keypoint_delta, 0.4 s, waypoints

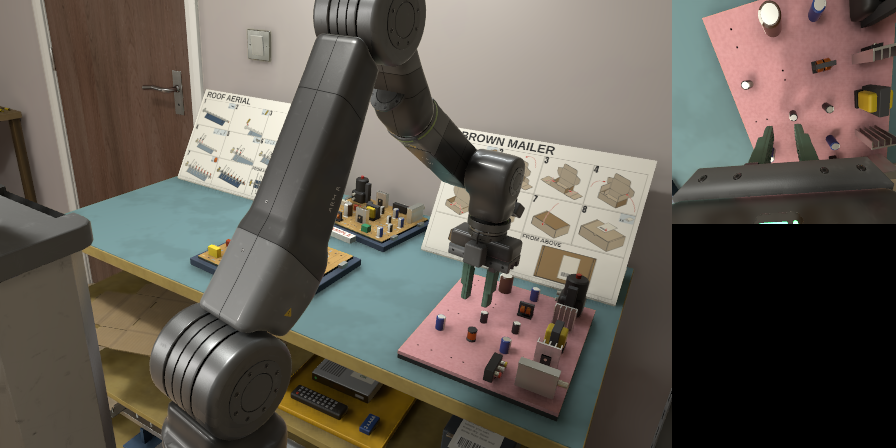R 267 498 828, -1 100 0, 75 0 -66, 29. Base. Camera 568, 1 41 91, 100 -3 0

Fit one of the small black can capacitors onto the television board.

R519505498505500502498500495 B500500500
